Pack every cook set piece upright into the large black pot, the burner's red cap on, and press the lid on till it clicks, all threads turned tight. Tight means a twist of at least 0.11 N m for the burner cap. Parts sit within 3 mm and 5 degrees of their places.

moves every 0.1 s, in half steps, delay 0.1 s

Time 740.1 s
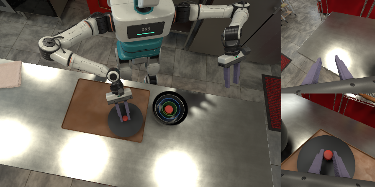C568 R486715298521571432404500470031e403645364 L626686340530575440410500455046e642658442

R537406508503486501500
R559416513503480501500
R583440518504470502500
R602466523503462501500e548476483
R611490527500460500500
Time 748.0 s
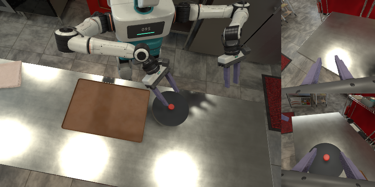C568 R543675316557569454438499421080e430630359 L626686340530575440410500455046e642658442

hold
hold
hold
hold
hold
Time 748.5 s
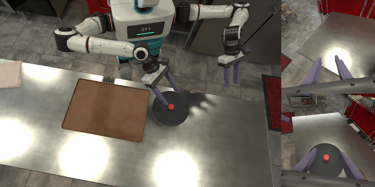C568 R542675316557569454438499421080e430630359 L626686340530575440410500455046e642658442

hold
hold
hold
hold
hold
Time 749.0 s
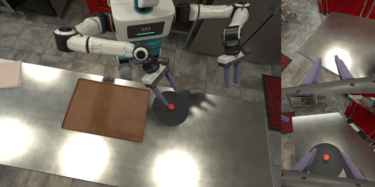C568 R542675316557569454438499421080e430630359 L626686340530575440410500455046e642658442

done
